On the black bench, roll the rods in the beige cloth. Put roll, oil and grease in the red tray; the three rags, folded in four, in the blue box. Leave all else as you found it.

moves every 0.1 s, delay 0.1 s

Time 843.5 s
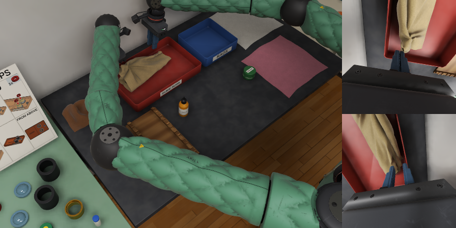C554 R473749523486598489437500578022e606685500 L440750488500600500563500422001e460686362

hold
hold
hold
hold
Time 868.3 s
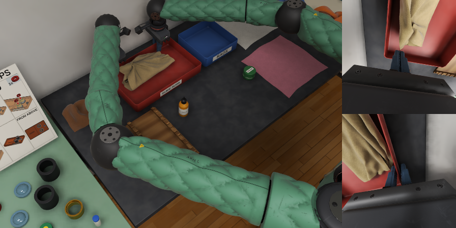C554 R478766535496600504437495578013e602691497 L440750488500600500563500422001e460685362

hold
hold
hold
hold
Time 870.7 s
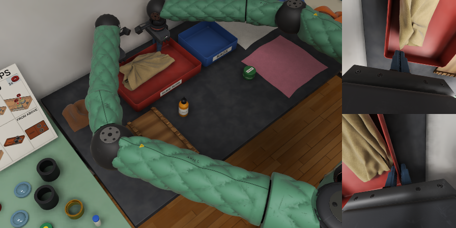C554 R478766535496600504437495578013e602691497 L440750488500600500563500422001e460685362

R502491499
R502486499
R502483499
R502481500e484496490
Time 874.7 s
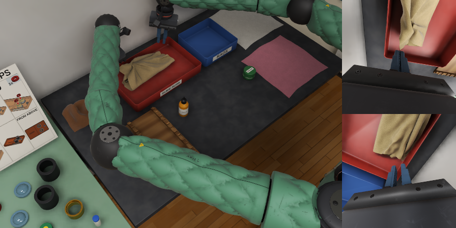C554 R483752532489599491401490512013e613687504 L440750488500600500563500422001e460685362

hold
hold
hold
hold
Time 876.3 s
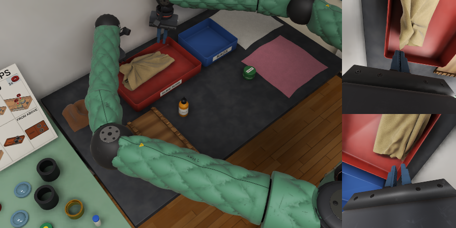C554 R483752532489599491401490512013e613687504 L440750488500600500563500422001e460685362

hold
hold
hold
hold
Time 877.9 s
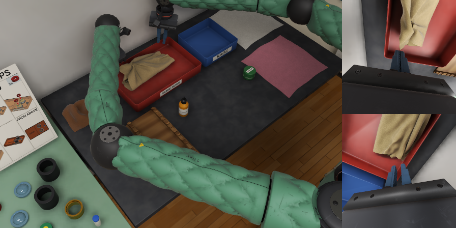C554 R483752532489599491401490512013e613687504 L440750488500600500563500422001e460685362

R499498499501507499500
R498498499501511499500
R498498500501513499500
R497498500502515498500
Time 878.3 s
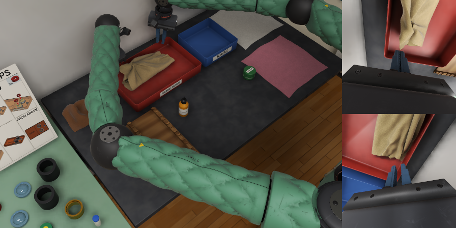C554 R481752532489599494403491524013e611686503 L439750488500600500563500422001e460685362

R497499501502515498500e477502486
R496498500502515498500
R496498499502515498500
R497498499501515498500
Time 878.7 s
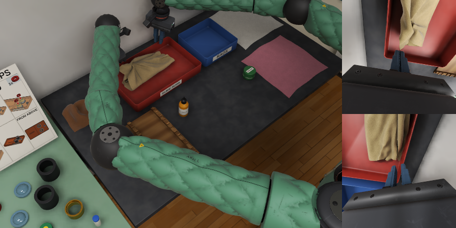C554 R480752533491600498410493543013e608685502 L440750488500600500563500422001e460685362

R497498500501515499500
R497498500502515499500
R497498499502515498500e474502482
R496499500502515498500
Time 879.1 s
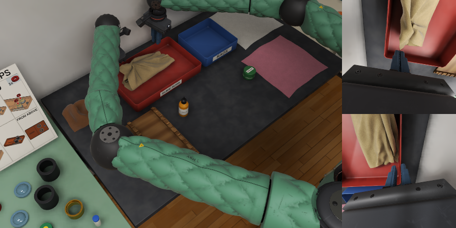C554 R477752532494600502422494562013e605684499 L440750488500600500563500422001e460685362

R496503500501513499500
R497509499500511500500
R499512500
R501512500500502501500
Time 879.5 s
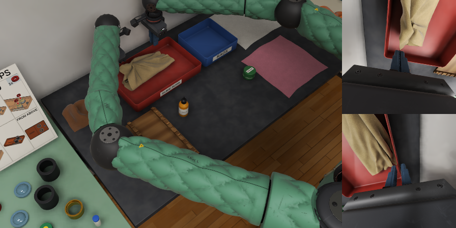C554 R475754532497600504436495577013e600684496 L439750488500600500563500422001e460685362

R502513499
R502513499
R502511499
R502509499
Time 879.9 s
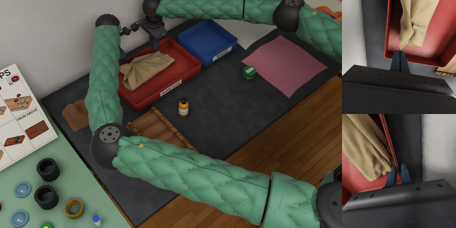C554 R475761533496600504437495578013e600688495 L440750488500600500563500422001e460685362

R502506499500500500500
R502503499
hold
hold
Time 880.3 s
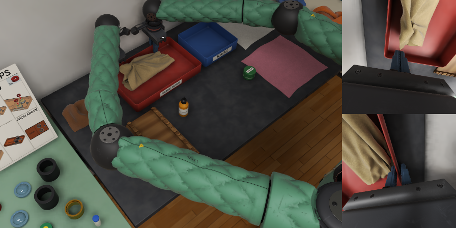C554 R475764533496600504437495578013e599690495 L439750488500600500563500422001e460685362

hold
hold
R502498498500500500520
R503498497
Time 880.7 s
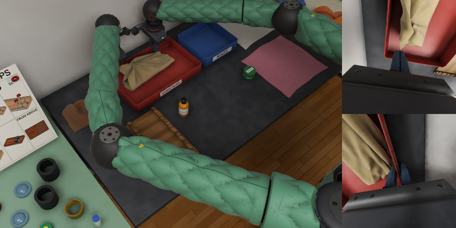C554 R475764532496600504437495578013e599690495 L440750488500600500563500422001e460685362

R504498497
R504498497
R504498497
R504498497
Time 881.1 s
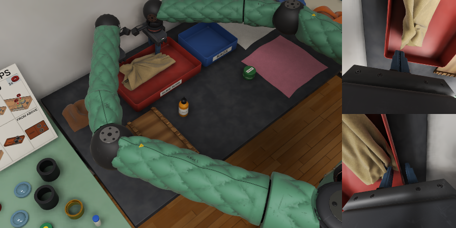C554 R475764531496600504437495578032e600690496 L440750488500600500563500422001e460685362

R504498498
hold
hold
hold
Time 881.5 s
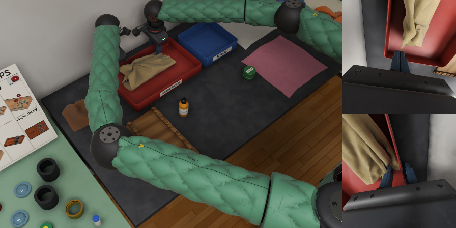C554 R476764531496600504437495578032e601690497 L440750488500600500563500422001e460685362

hold
R502496499500500500494e485503488
R502494499
R501489500
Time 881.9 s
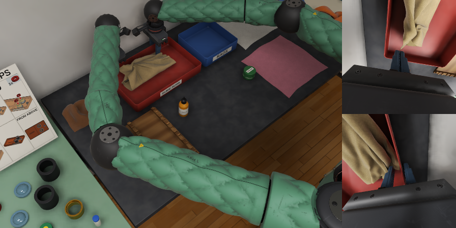C554 R476764531496600504437495578027e601689497 L439750488500600500563500422001e460685362

R502486500
R502482499
R502482499500501500500
R503481498499502500500
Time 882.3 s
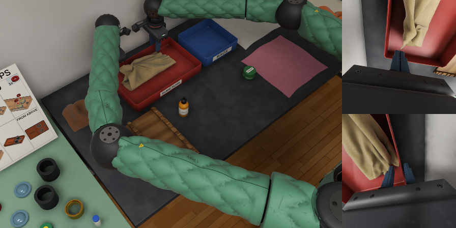C554 R476758531496600504438495578027e602687497 L440750488500600500563500422001e460685362

R504482497499504499500
R505486497499508499500
R505490496499514500500e488501492
R505494497499517500500e490503492
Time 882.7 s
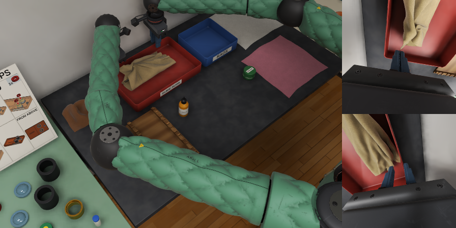C554 R477752530498600503445496584027e603684498 L440750488500600500563500422001e460685362

R504496497499517500500e488505490
R504498497499518500500e488508491
R504496498499518500500e489506491
R505499497499518500500e489509491
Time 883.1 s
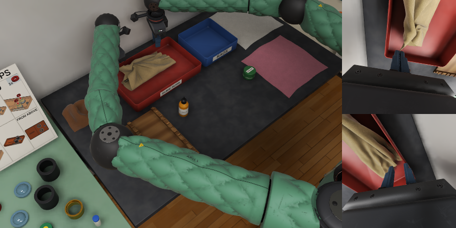C554 R478751528498600502470497595027e604682499 L440750488500600500563500422001e460685362

R504496498499518500500e488506491
R504498498499517500500e489507491
R503501498499517500500e488510490
R501497500499517500500
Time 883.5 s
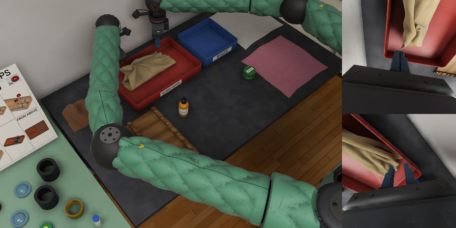C554 R480751528499600501500499600027e605682500 L440750488500600500563500422001e460686362

R501497500499518500500
R502501499499518500500
R501499500500517501500
R501499501500517501500
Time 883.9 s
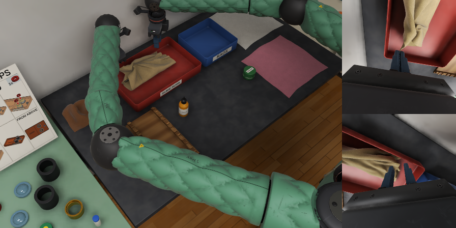C554 R479751528499600500524500597027e604683499 L440750488500600500563500422001e460685362

R502499501499518500500e485507489
R501499500499518500500
R501498500499518500500
R501499500499517500500
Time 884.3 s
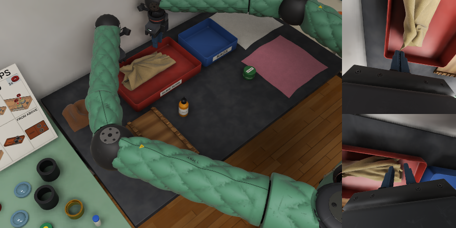C554 R479752528499600499549501587027e604683499 L440750488500600500563500422001e460686362

R502500501499517500500
R501503501499518501500e485508489
R500506502499517501500
R500510502499513501500
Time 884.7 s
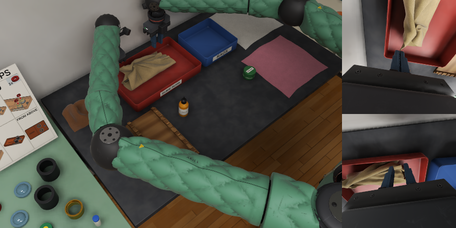C554 R479753529498600498570503571027e604684499 L440750488500600500563500422001e460686362

R501513501499509501500
R501513500
R501511499
R502507499
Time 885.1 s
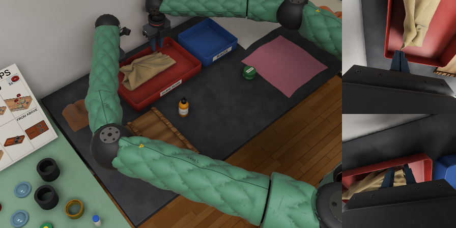C554 R478759530497600497578504563027e603687498 L439750488500600500563500422001e460685362

R502503499
hold
R501499499
hold
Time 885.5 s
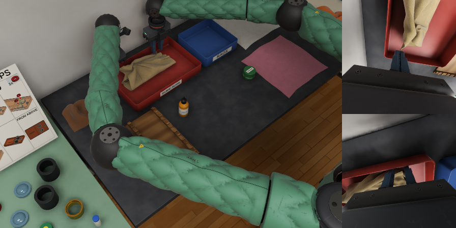C554 R478761530497600497578504563027e603689498 L440750488500600500563500422001e460685362

hold
R502499499500500500497
R502500499
R501501499
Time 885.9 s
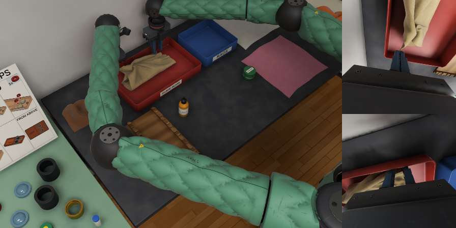C554 R478762529497600497578504563024e603689498 L439750488500600500563500422001e460685362

R501503499500500501500
R501504499
R501505499
R500505498500500501500
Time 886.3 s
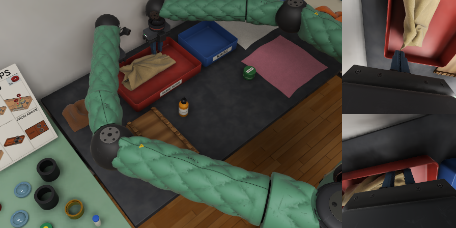C554 R478764529496600497578505563024e603690498 L440750488500600500563500422001e460685362

R501504499
R502502500
R502501499
hold
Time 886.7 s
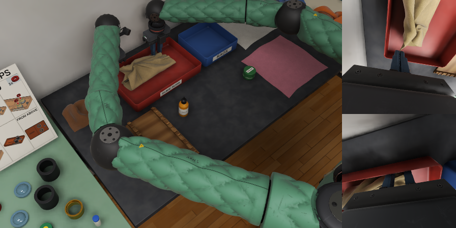C554 R477766529496600497578505563024e603692497 L440750488500600500563500422001e460685362

hold
R501499499499500500497
hold
R500499499
R500499498500500500497
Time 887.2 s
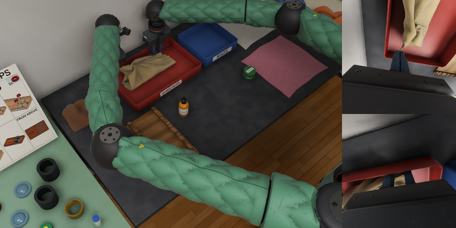C554 R477766529496600496578506563022e602692497 L440750488500600500563500422001e460685362

R501499498500500500497
R501499498500500501497
R501499499500500501497
R501499499500500500497
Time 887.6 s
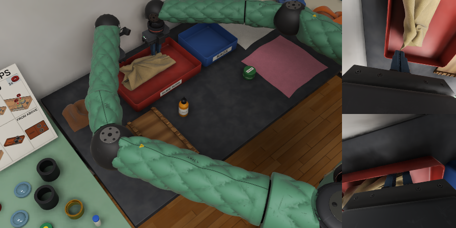C554 R477766528496600496578506563016e602692497 L439750488500600500563500422001e460685362

R501499499500500500497
R501500499500500500497
R501500499501500500497
hold
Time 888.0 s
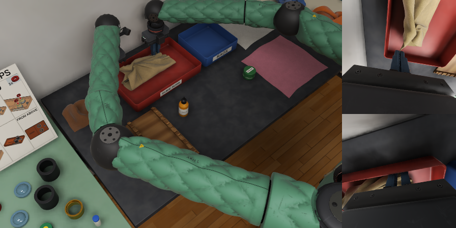C554 R476766528496600496578506563011e601692496 L439750488500600500563500422001e460685362

R502500499500500500497
hold
hold
hold
hold
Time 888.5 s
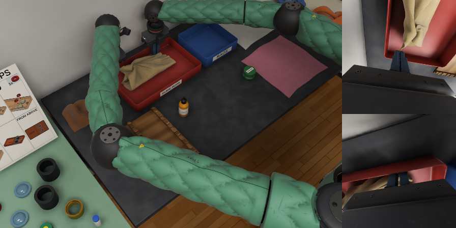C554 R476766528496600496578506563007e601692496 L440750488500600500563500422001e460685362

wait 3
R502499500
R502497500
R502495500
R503492500e487500490
R503490499
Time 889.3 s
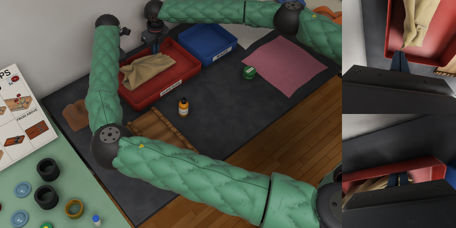C554 R476765528496600496578506563005e601692496 L439750488500600500563500422001e460685362

R502488499500500500495
R502488500500499500500
R503488501500497500500
R503489501500494501500
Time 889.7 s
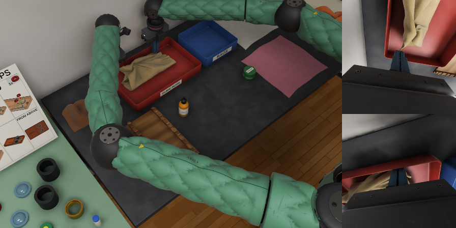C554 R476761528496600496577505564002e602688497 L440750488500600500563500422001e460685362

R503489501501491501500
R504489501501490500500
R504489500500490500500
R504489500500490501500
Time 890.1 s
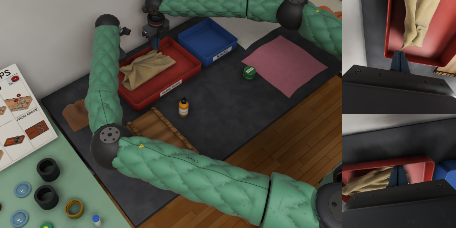C554 R477757529496600497569505572002e603687498 L440750488500600500563500422001e460686362

R504489501500490501500
R505490501501488500500
R505490500501486500500e488501491
R504491500501486501500e488500492
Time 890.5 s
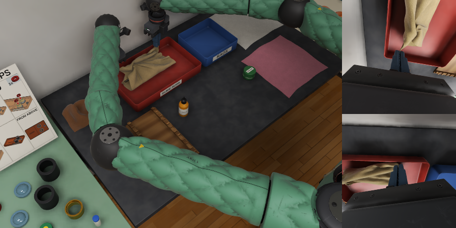C554 R478753529496600497556505583002e605685499 L440750488500600500563500422001e460686362

R504491499500486501500
R504492499500486500500
R504491500501486500500
R503491499501487501500
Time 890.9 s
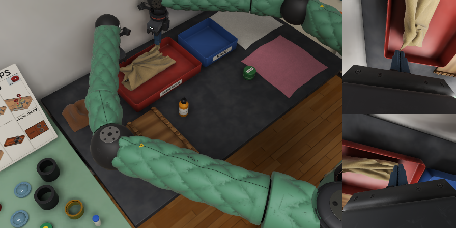C554 R479750529496600496537505593002e606683500 L440750488500600500563500422001e460685362

R504492499501489501500
R504494499500492500500
R503496499500495500500
hold
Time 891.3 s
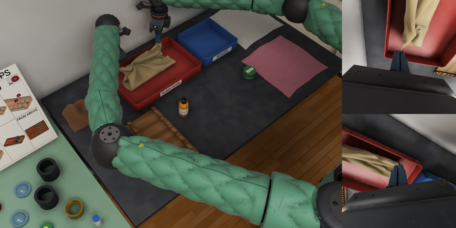C554 R480748529496600497521504598002e607682501 L440750488500600500563500422001e460685362

hold
R502499500
hold
R502499500
R502499500
hold
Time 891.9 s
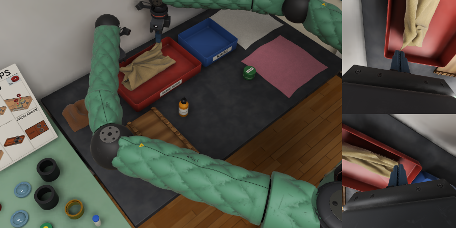C554 R480748529496600497520504598002e607682501 L440750488500600500563500422001e460685362

hold
L502497500
L503495500
L505493501
L506492502
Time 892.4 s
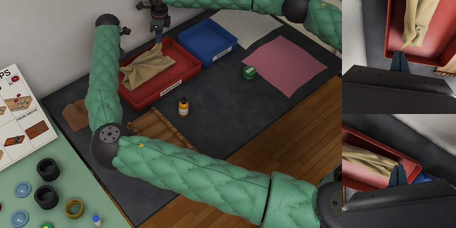C554 R480748529496600497520504598002e607682501 L440749488500600500563500422001e460685362

L508490502
L509489502
L509489503
L509489503
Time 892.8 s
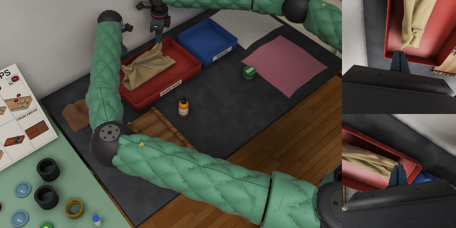C554 R480748529496600497520504598002e607682501 L442746489500600500563500422001e461683362

L510490504
L512492504
L512495504
L512497505
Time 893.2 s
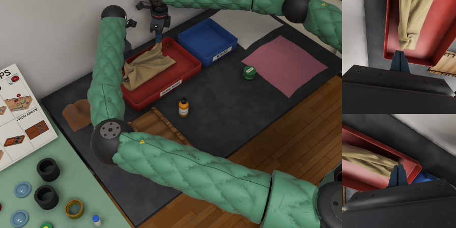C554 R480748529496600497520504598002e607682501 L446742491500600500563500422001e461682364

L513497505
L513498505
L512498505
L512499505
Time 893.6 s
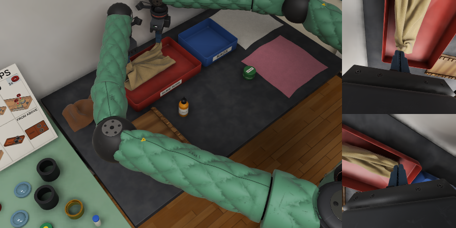C554 R480748529496600497520504598002e607682501 L451742493500600500563500422001e462682366

L511503504
L509507503
L505509502
L503510501
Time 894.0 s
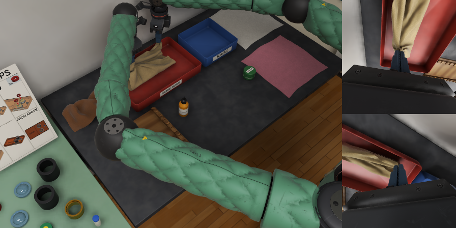C554 R480748529496600497520504598002e607682501 L455744495500600500563500422001e463684367

L501511500
L500510500e506508512
L500510500e506507512
L500509500
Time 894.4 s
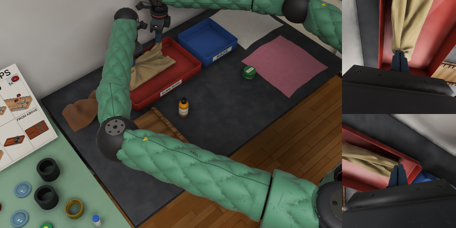C554 R480748529496600497520504598002e607683501 L455749495500600500563500422001e463686368

L500510500
L499510499
L499510499
L499508499
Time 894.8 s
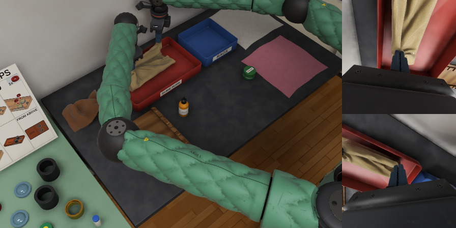C554 R480748529496600497520504598002e607683501 L454755495500600500563500422001e463689368

L500505500
L501501500
L502500499
hold
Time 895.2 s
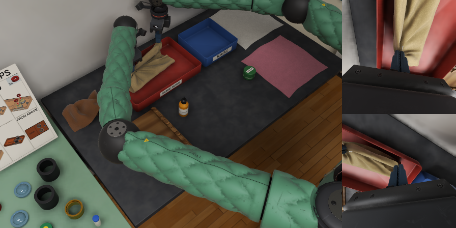C554 R480748529496600497520504598002e607683501 L453757496500600500563500422001e464690369

hold
hold
hold
hold
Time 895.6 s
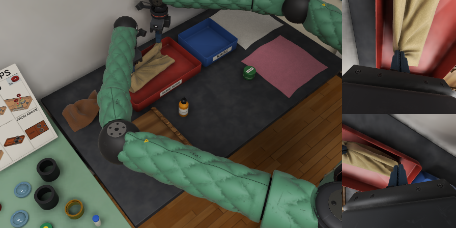C554 R480748529496600497520504598002e607683501 L453758495500600500563500422001e464690368

hold
hold
hold
hold
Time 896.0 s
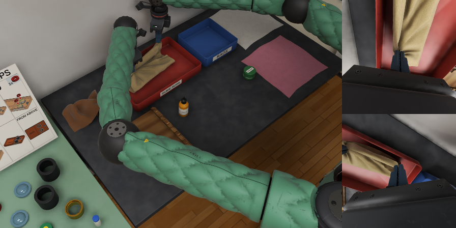C554 R480748529496600497520504598002e607683501 L453758495500600500563500422001e464690368

hold
hold
hold
hold
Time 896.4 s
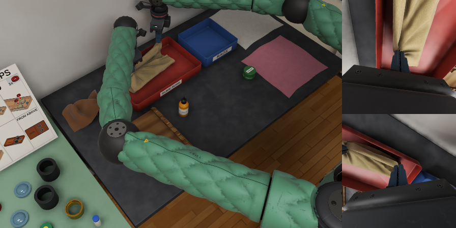C554 R480748529496600497520504598002e607683501 L453758495500600500563500422001e464690368

hold
L501499500
hold
L501500499
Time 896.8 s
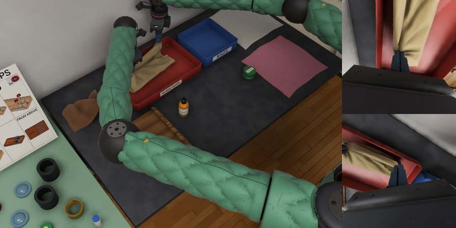C554 R480748529496600497520504598002e607683501 L453758495500600500563500422001e464690368

L501501499
L501501499
hold
hold
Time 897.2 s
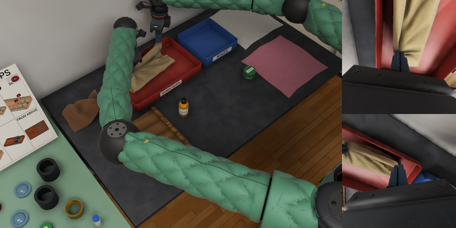C554 R480748529496600497520504598002e607683501 L453758495500600500563500422001e464690368

hold
L502500500
hold
L501499499
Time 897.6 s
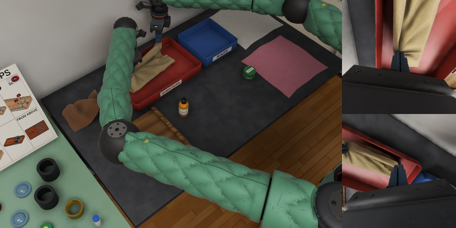C554 R480748529496600497520504598002e607683501 L453759495500600500563500422001e464690368

R502498499500499500500
R503497499500498500500 L500497498
R503496499500497500500 L499494497
R504494499500496501500 L498492497
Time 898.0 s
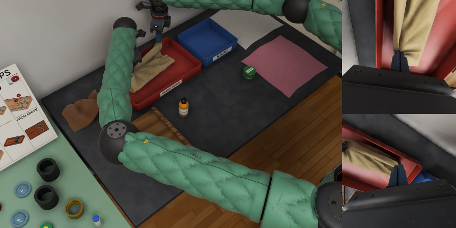C554 R480748529496600497518504598002e607683501 L453758495500600500563500422001e463690368

R505494498500495501500e492501495 L497490496
R505494499500494500500 L497489496e504500508
R504493498500494500500e489504494 L497489495e504498508
R505493497501494500500 L496488495e503497507
